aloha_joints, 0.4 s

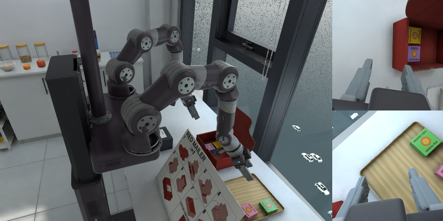R joints -5 52 32 90 43 -32 -5, 520 -230 99, 50 -32 -81, -56 -83 -1, 68. L joints 18 44 32 97 -80 -31 60, 462 198 134, 34 -43 -84, -15 -90 40, 50. Torso joints 791. Base. Camera -59 -753 838, 29 80 -53, 94 -33 1
[0.308, 0.761, 0.552, 1.701, -1.404, -0.543, 1.051, 0.53, -0.085, 0.907, 0.552, 1.579, 0.758, -0.554, -0.095, 0.72, 0.791, 0.000, 0.000, 0.000]

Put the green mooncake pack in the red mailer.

[0.308, 0.761, 0.551, 1.701, -1.404, -0.543, 1.052, 0.53, -0.035, 1.194, 0.220, 1.422, 1.691, -0.600, -0.505, 0.72, 0.791, 0.000, 0.000, 0.000]
